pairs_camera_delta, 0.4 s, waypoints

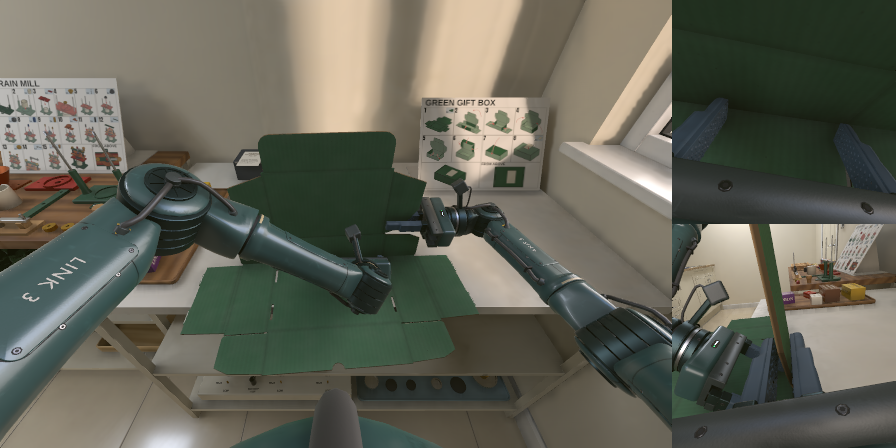R 120 -5 572, -100 1 -1, -1 -73 68, 13. L 51 87 624, 0 -9 100, 100 0 0, 100. Base. Head 0 39. Camera 477, 0 -78 -63

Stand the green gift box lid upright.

R: position x=-17 y=+2 z=+0 rotation rx=-0.2 ry=+0.1 rz=-0.2 grip=-1 | L: position x=-2 y=+7 z=+5 rotation rx=-1.3 ry=+0.2 rz=+0.1 | base forward=+0 left=+0 turn_left=+0.0 | head pan=-0.1 tilt=+0.0
